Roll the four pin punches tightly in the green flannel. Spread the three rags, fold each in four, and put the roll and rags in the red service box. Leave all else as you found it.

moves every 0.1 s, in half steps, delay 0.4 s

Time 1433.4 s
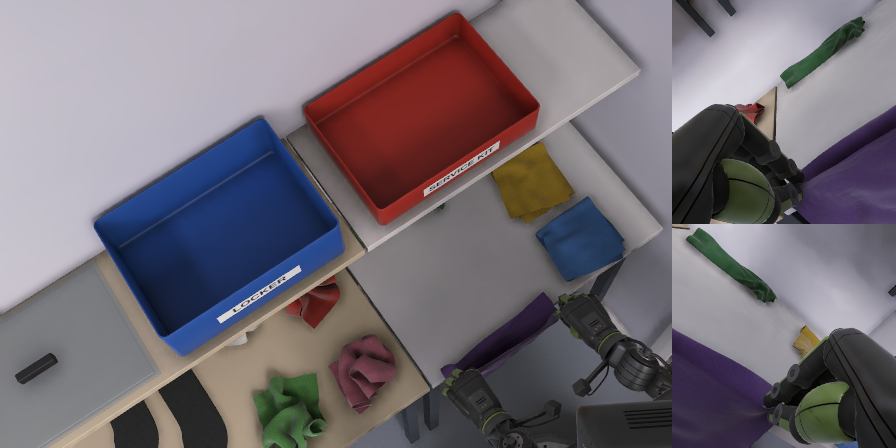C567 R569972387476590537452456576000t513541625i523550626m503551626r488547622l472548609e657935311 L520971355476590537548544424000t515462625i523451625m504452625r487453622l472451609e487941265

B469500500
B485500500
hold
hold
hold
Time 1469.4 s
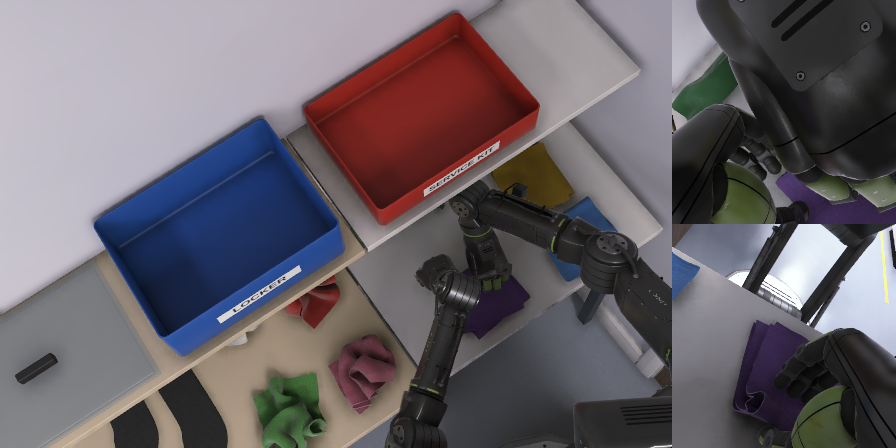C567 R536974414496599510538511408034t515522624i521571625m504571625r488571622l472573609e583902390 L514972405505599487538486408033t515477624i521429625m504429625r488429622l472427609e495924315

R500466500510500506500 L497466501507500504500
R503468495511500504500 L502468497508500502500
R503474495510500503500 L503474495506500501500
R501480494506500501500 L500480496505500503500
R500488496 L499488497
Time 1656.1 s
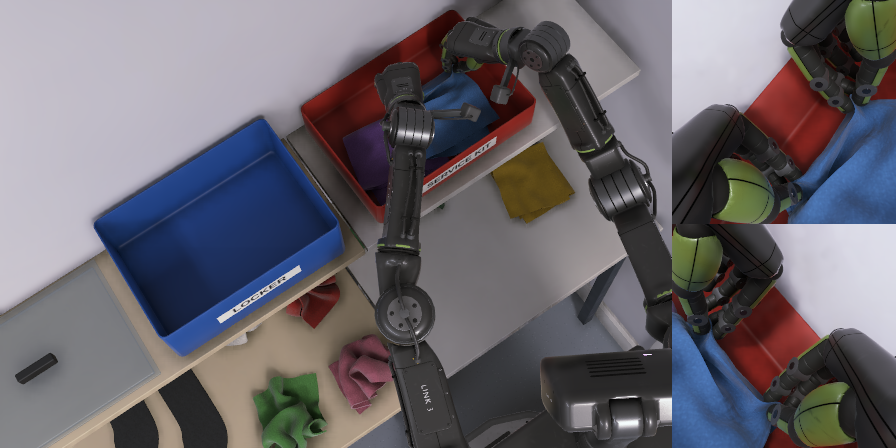C567 R518876478477596515418473550000t515542624i524553626m504552625r487547622l472549610e587883416 L497875465496596526511527404000t515461625i521447626m504447626r488453622l472451609e493852354

Rt500486501i498513500m500513501r500517500l500518500 Lt502511500i504487500m501487500r500484500l500486500
Rt501484501i498513499m500513501r500511500l501513500 Lt500512500i502485499m500487500
Rt500489501i499508500m500506501r500506500l501507500 Li501491499m500494501r500493500l501495499
Rt500496500i499502500 Lt500503500i500498499m500499500r500497500
Rm500499500
Rt500501500i500499500
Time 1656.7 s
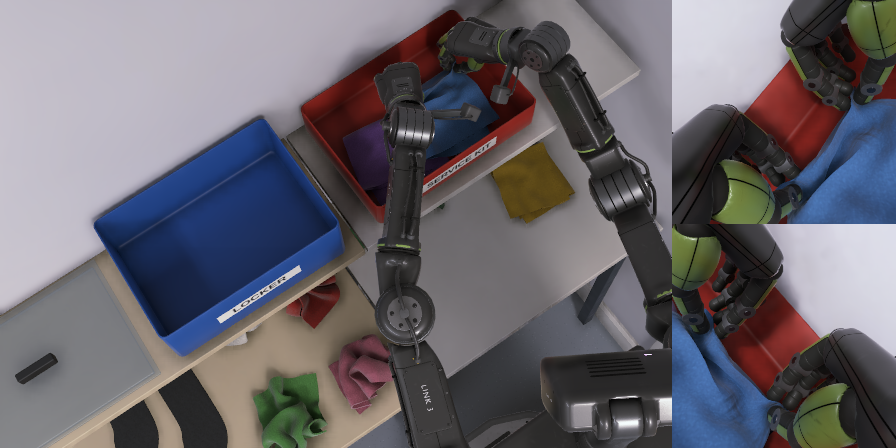C567 R518876478477596515418473550002t515540623i522556625m504558624r487557622l472558610e587883416 L497875465496596526511527404004t515462623i520444627m504442625r487444622l471440610e493852354

hold
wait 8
R499490497 L498490495502500501500
R500480500502500501500 L497482494
R500468500 L498472492503500502500
R502462497502500501500 L499464490
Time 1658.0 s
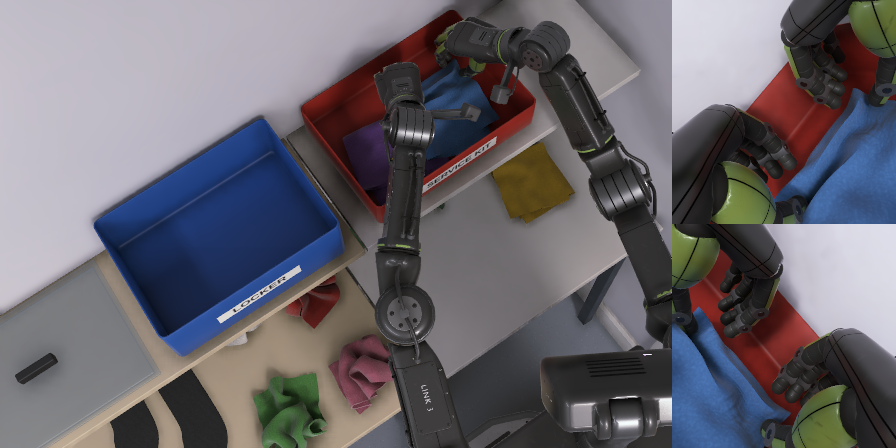C567 R518876478477596515418473550023t515528624i521566625m504566625r487566622l473568610e587883416 L497875465496596526511527404023t515472624i521434625m504434625r488434622l472432609e493852354

R505460491 L501460487
R509462489 L505462482
R511462485 L505462480
R510464483498500499500 L505464475499500497500
R510466478 L507466472
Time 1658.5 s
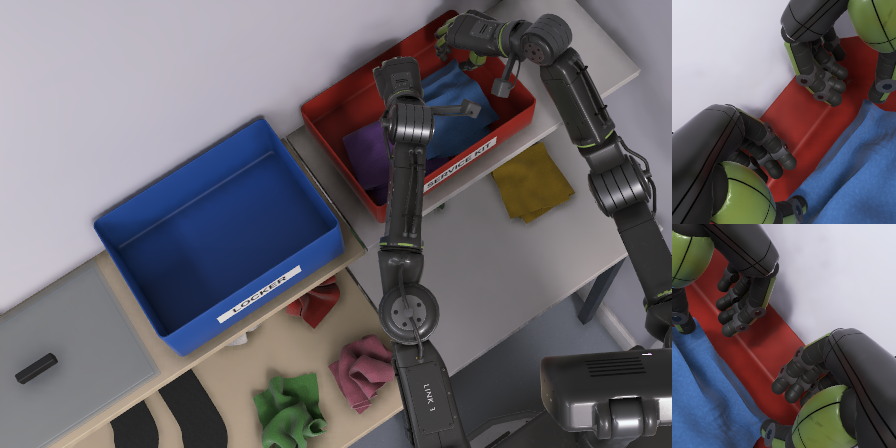C567 R518870479477596516418472550023t515528624i521566625m504566625r487566622l473568610e586879416 L497870465495596528511528405024t515472624i521434625m504434625r488434622l472432609e496850354

R512468475497500498500 L510470469497500498500
R515470474497500498500 L511472467497500498500e490478490
R516472472497500498500 L514472467497502498500e486478488
R516474468495500497500 L512474466495500497500
R514474467496500495500 L512474466496500495500
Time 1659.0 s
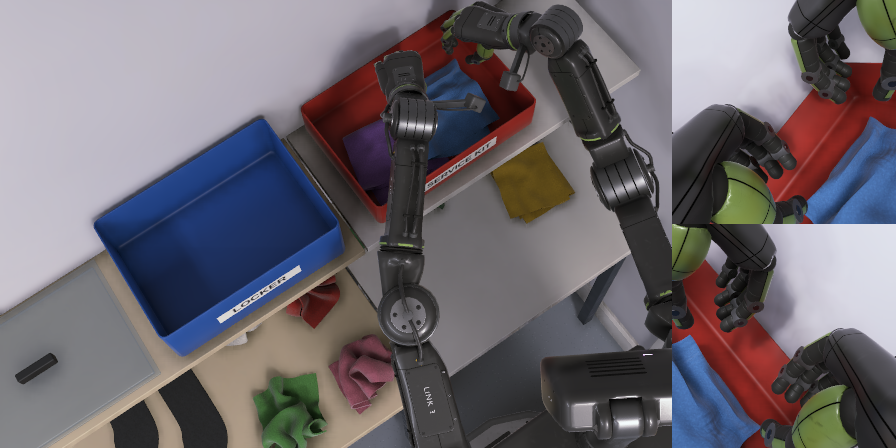C567 R521861475477596515418473550023t515528624i521566625m504566625r487566622l473568610e586873417 L499860461496596528511528405024t515472624i521434625m504434625r488434622l472432609e494844352

R513476468496500495500 L512476466495500497500
R512476470495500497500 L510476466495500497500
R512480475 L511480472
R510484483498500499500 L507486479498500499500
R504490489 L502492488498500499500
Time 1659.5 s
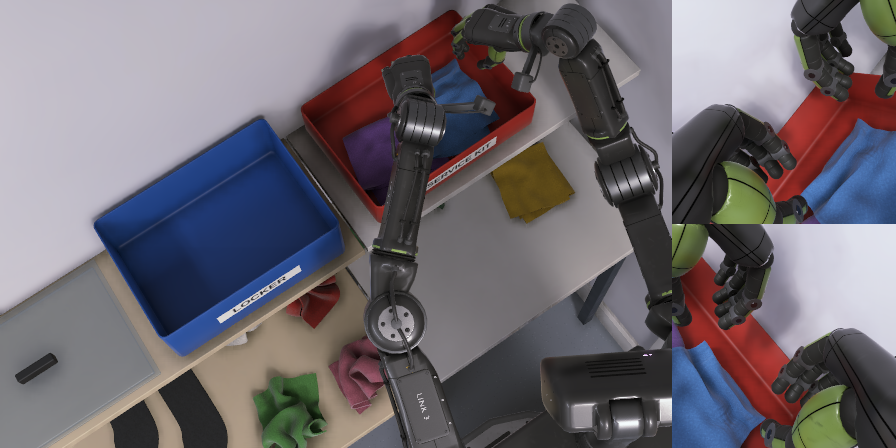C567 R525854468480597511417477551023t515528624i521566625m504566625r487566622l473568610e587870417 L502853453498597524511524403024t515472624i521434625m504434625r488434622l472432609e489839348

L501496494
L500498496
hold
hold
hold
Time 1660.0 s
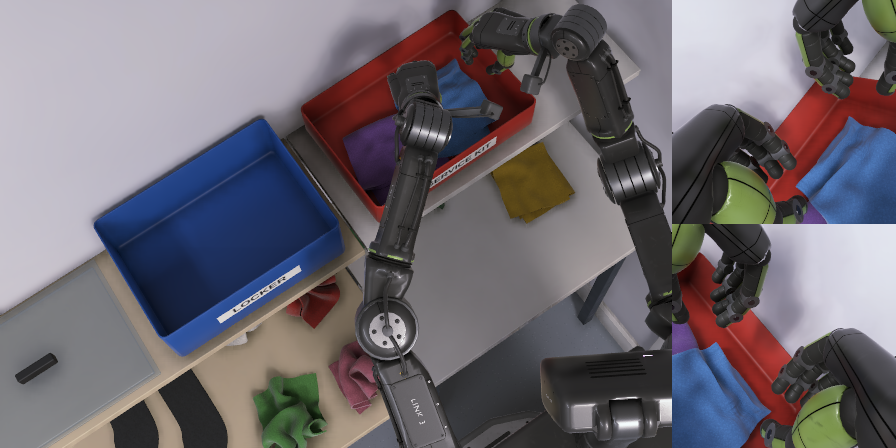C567 R528850463481598509417479552023t515528624i521566625m504566625r487566622l473568610e588868417 L504849448500598521512521403024t515472624i521434625m504434625r488434622l472432609e487836346

hold
L499498497
hold
L500498496
hold
hold
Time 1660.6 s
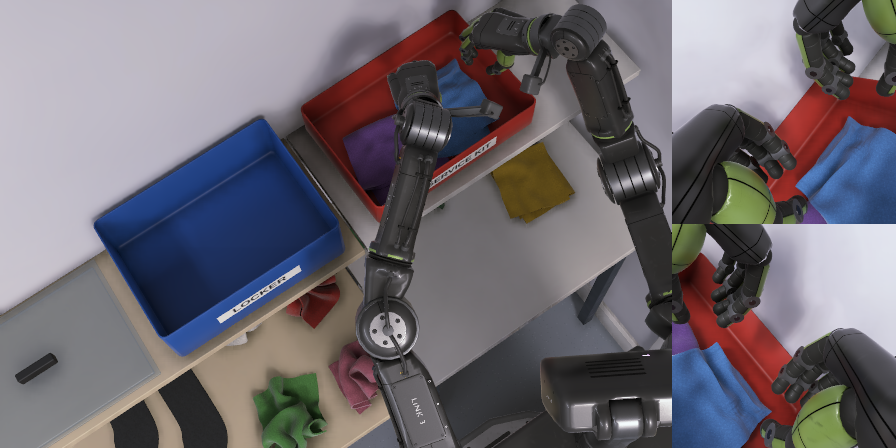C567 R528850463481598509417479552023t515528624i521566625m504566625r487566622l473568610e588868417 L505849448500598520512520403024t515472624i521434625m504434625r488434622l472432609e487836346

R493500496498502499500t500490500i500510500m500510500r500511500l500510500 L493494487
R485506498497502498500 L488490477502498501500
R475510500497502496500 L477486467504496500500
R468512500497504496500 L472484459506496501500
R466514499497506498500m500501500 L470482456506496501500e452486466
R469516501495506497500t500499500 L472482457503496502500e460488469
